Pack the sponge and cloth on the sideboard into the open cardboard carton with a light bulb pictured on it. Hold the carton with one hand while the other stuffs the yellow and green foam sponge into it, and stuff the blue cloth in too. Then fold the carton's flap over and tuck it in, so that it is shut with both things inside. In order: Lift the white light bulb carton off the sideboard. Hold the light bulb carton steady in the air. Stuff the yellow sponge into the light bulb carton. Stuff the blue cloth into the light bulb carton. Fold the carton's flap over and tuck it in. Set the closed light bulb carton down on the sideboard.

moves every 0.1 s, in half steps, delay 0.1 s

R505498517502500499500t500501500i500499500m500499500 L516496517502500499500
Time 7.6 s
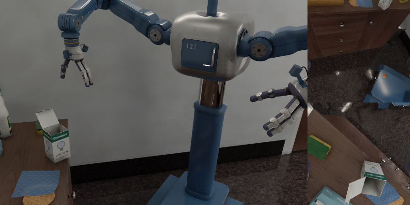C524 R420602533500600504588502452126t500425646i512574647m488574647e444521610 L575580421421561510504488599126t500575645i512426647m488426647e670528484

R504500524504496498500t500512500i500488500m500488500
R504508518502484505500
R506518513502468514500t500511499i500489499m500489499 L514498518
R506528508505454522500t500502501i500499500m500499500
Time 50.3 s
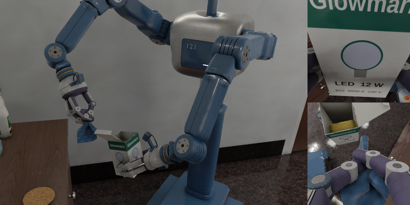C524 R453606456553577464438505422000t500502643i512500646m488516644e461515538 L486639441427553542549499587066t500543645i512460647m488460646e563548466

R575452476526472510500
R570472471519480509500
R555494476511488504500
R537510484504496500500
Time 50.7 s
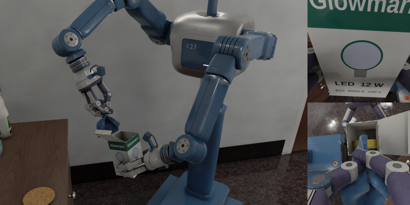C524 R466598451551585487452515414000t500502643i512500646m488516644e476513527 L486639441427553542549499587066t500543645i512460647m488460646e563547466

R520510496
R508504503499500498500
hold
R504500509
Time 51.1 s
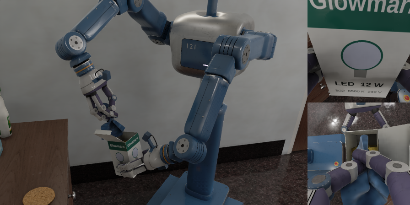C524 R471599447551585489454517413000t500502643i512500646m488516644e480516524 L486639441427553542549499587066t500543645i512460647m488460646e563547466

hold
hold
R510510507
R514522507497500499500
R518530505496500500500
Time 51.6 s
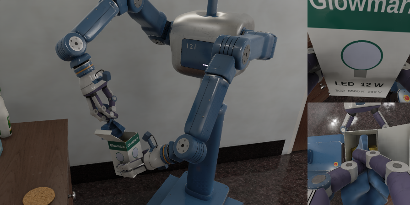C524 R471600447551585489454516413000t500502643i512500646m488516644e479516524 L486639441427553542549499587066t500543645i512460647m488460646e563547466

R519530503496502502500
R521530502495502502500
R524528500491502504500
R528528499489502505500
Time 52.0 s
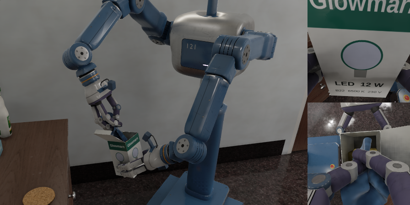C524 R475608447550585485453513413000t500502643i512500646m488516644e481517523 L486639441427553542549499587066t500543645i512460647m488460646e563547466

R528526499487504506500
R526522499489504505500
R522518499491502504500
R514510502
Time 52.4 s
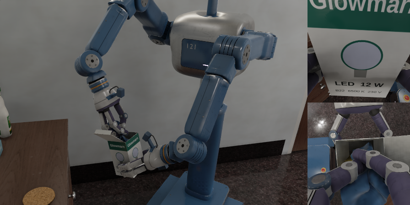C524 R479613445546586478450505413000t500502643i512500646m488516644e485515522 L486639441427553542549499587066t500543645i512460647m488460646e563547466

R506500504497500499500
hold
hold
R504498505
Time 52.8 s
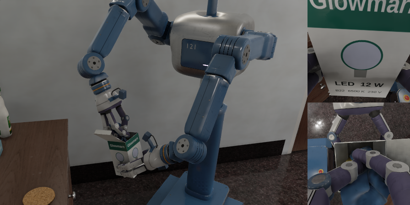C524 R480615445546585476450502413000t500502643i512500646m488516644e486514522 L486639441427553542549499587066t500543645i512460647m488460646e563547466

Rt500510494
Rt500497499i500500498m500503500
Rt500472504i500519501m500517502
Rt500460504i500541501m500527503
Rt500457504i500538502m500525502
Ri500529499m500518500
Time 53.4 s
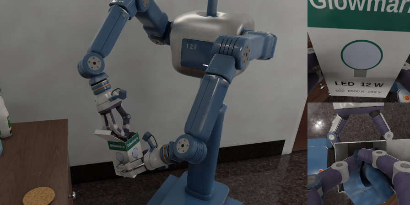C524 R480615445546585476450502413008t500490644i512507646m488523646e486515522 L486639441427553542549499587066t500543645i512460647m488460646e563547466

R506500504500500500500t500477499m500519500
Rt500478499i500510499m500521500
R503498503t500494499m500516499
Rt500501500i500501500
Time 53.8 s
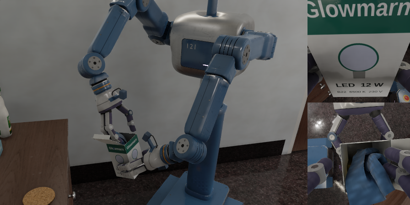C524 R480615445546586476450502414072t500453645i512543647m488542646e486514522 L486639441427553542549499587067t500543645i512459647m488460646e563548466

Lt500494500i500508498m500504500
R504492505t500503501m500507500
R503488507m500505500
R503488507t500501500
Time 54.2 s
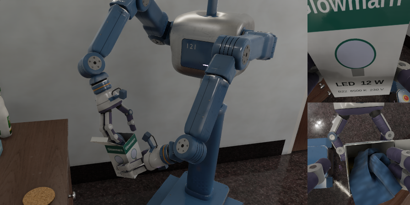C524 R480615445546586475450502414075t500454645i512544646m488548646e486514522 L486639441427553542549498587067t500543645i512458647m488460646e563548466

R503486507m500502500
R504486509m500500501
R505488511m500495501
R504488509m500493500
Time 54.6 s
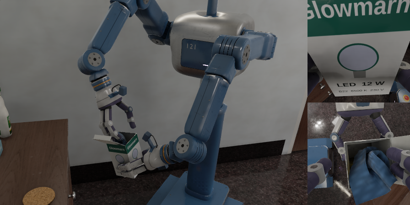C524 R480612446546586475450502414076t500455645i512544646m488551646e486512523 L486639441427553542549499587067t500544645i512459646m488461646e563547466

R501484508m500494500
R497474512
R492468517498496501500
R490472517493486503500
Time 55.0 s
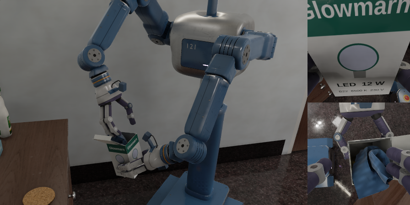C524 R480609447546586475450502414073t500455645i512544647m488545646e486510525 L486639441427553542549499587067t500544645i512459646m488461646e563547466

R488482516486472508500
R486498513478454514500
R485508511471440517500
R483514512469436518500
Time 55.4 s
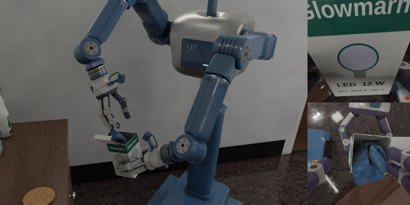C524 R476605450545586476470490405072t500455645i512544647m488545647e484507528 L486639441427553542549499587067t500544645i512459646m488461646e563548466

R483514512470436520500
R484514514468434521500
R484512514467434519500
R483512512470436520500
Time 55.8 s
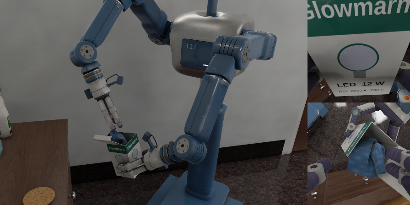C524 R472608452544587478514469406072t500455645i512544647m488545647e481509528 L486640441427553542549499587067t500544645i512459646m488461646e563547466

R485514511471440519500
R492516508478454514500
R500522504484470509500
R509532500492484506500
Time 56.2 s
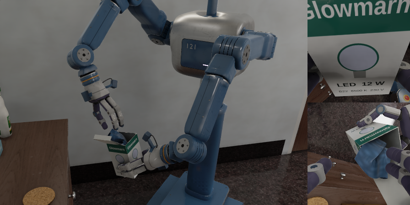C524 R469612454542588478558455432072t500455645i512544647m488545647e479511528 L486639441427553542549499587067t500544645i512459646m488461646e563547466

R516542497
R520544496
R524542494
R527534492
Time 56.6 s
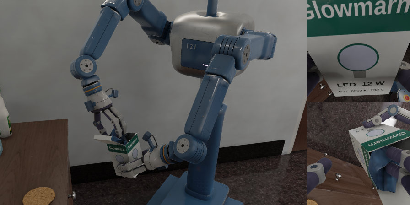C524 R471621453541589479566455440072t500455645i512544647m488545647e479516524 L486639441427553542549499587067t500544645i512459646m488461646e563547466

R528528490
R525526491
R521526497 Lt500493500i500508500m500505500
R512514501m500499500
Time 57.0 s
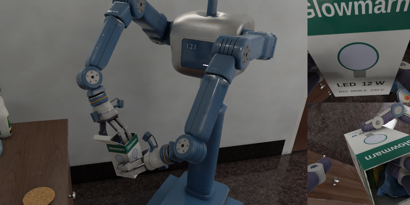C524 R476629450541589479566455440072t500455645i512544647m488545646e482521520 L486640441427553542549499587067t500544645i512459646m488461646e563548466

R501494506
R490468511
R482448514
R479438516
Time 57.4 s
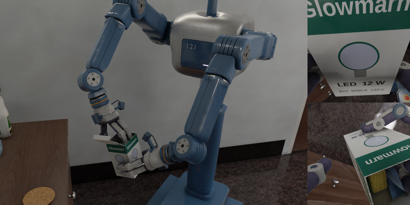C524 R475628450541589478566455440072t500455645i512544647m488544646e482520520 L486640441427553542549499587067t500544646i512459646m488462647e563547466

R478436519
R482446514
R488460512
R494478507
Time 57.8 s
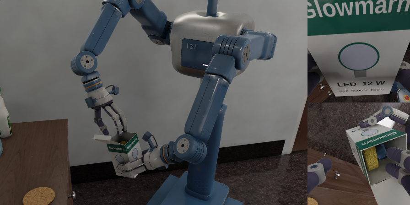C524 R471617453541588478566454440072t500455645i512544647m488544646e480512526 L486639441427553542550499587067t500544646i512459646m488462647e563548466

hold
hold
hold
hold
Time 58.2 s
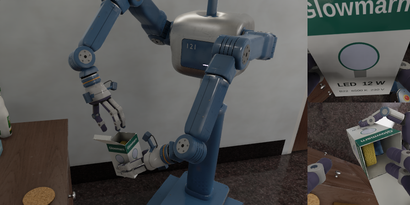C524 R469613453541588478566455440072t500455645i512544647m488544646e479511527 L486639441427553542549499587067t500544646i512459646m488462647e563548466

hold
R498474510 L503496507497500503500
R493452514499502498500 L503496507495502504500
R492446508507514490500 L503494507493502503500
R494450496516528482500 L501494506491502504500
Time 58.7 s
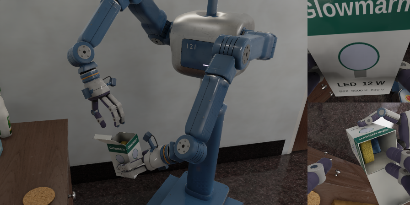C524 R468609454541588478566454440072t500455645i512544647m488544646e479508530 L486640441426553542550501587067t500544646i512459646m488462647e563547466

R498464481524542476500 L500496504492502506500
R501474469530556469500 L502498504492502506500
R504478465534562463500 L504498505493502505500
R505478467534562463500 L503496507495502502500
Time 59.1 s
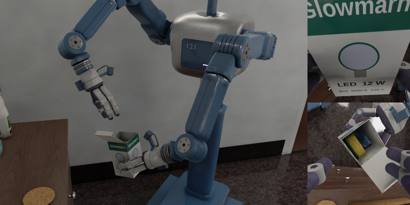C524 R467601451548585479542456420072t500455645i512544647m488544646e477511529 L486639441425553540551508586067t500544646i512459646m488462647e563546466

R508480473534562463500 L501494508
R509482476534562463500
R509484476533558466500 L503496507501500502500
R510492478530550469500
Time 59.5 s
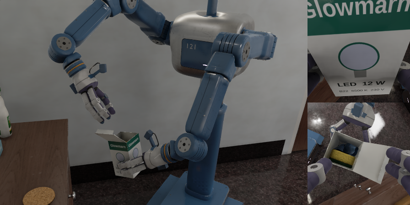C524 R468596443560576474489476404072t500455645i512544647m488544646e474518526 L486640441425554539552511585067t500544646i512459646m488462647e563546466

R513512485523536477500 L502496505
R515534494513520485500
R518558501508510492500
R522568506
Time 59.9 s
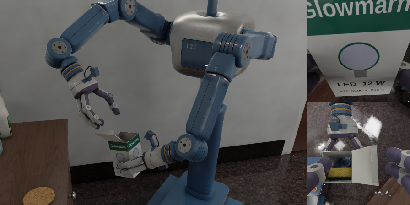C524 R469596435565569467455500411072t500455645i512544647m488544646e473524523 L486640441425553539552511585067t500544646i512459646m488462647e563546466

R521544519502500499500
R522512536500500500500
R524488550498500501500
R531484565
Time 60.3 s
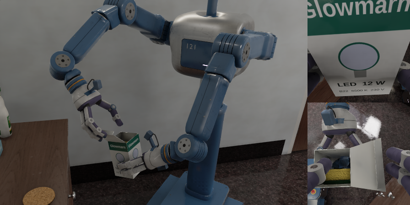C524 R471604434564569466454500411072t500455645i512544647m488544646e473525522 L486640441425553539552511585067t500544646i512459646m488462647e563546466

R533486571
R530490563500500500500
R530498557
R532510553
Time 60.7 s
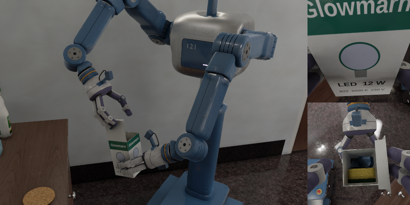C524 R478602449564569465453499412072t500455645i512544647m488544646e475511530 L486639441425553539552511585067t500545646i512460647m488462647e563546466

R531520545
R526526534
R521528523
R515526513
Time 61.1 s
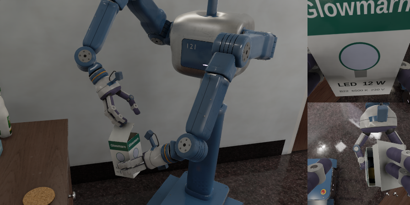C524 R484606458564569466453499412072t500455645i512544647m488544646e477507532 L486639441425553539552511585067t500545646i512460647m488462647e563546466

R512524508
R510522507
R507512506
R504502505
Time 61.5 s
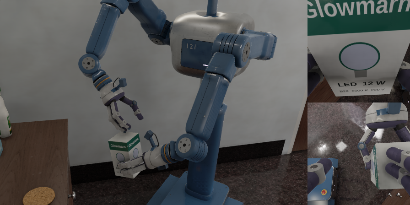C524 R486611459564569466453500411072t500455645i512544647m488544646e477509530 L486640441425553539552511585067t500545646i512460647m488462647e563546466

hold
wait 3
L501494508
hold
hold
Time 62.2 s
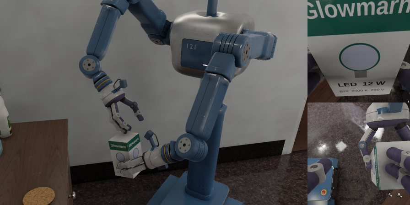C524 R486612460564569466453499412072t500455645i512544647m488544646e477509530 L486640441425553539552511585067t500545646i512460647m488462647e563546466

Rm500500501
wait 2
R494484507t500493500i500507500m500509500
R483472510499500498500m500510500
R467478504497500493500m500507500
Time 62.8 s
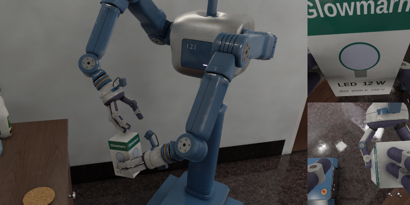C524 R485610460564569466453500412078t500452645i512547647m488548647e477508531 L486639441425553539552511585067t500545646i512460647m488462647e563546466

R455494496492500486500m500502500
R446510487489502481500
R443520479488502479500
R446526478488500479500
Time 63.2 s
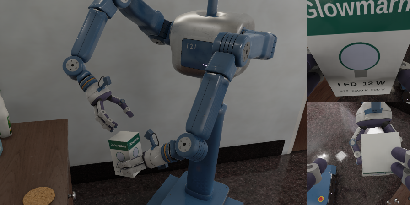C524 R475610458572558462453500412086t500448645i512551647m488552647e467515533 L486639441425553539551511585067t500545646i512460647m488462647e563546466

R456526480489502481500m500499500
R482528484492502486500
R511528484494502492500
R529528483
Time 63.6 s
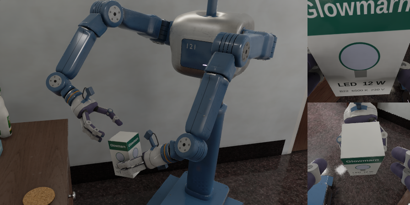C524 R468616453578546458453500412086t500448645i512551647m488551647e460531530 L486639441425553539551511585067t500545646i512460647m488462647e563546466

R537528484
R539528485
R537526486498500501500
R532522488
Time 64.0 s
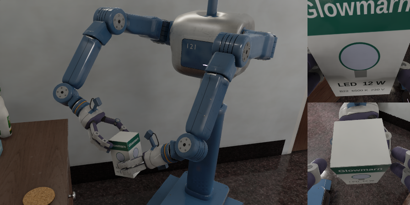C524 R475623448578545458453500412086t500448645i512551647m488551647e463537525 L486639441425553539552511585067t500545646i512460647m488462647e563546466

R526516491
R516508497
hold
R502498505
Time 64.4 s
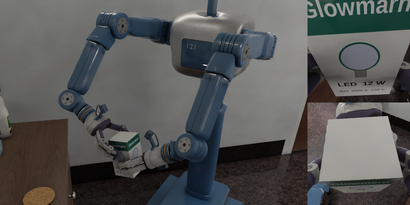C524 R479626446579545458453499412086t500448645i512551647m488551647e466540521 L486639441425553539552511585067t500545646i512460647m488462647e563546466

hold
Rt500505500i500495500m500496500
hold
Ri500495500m500496500
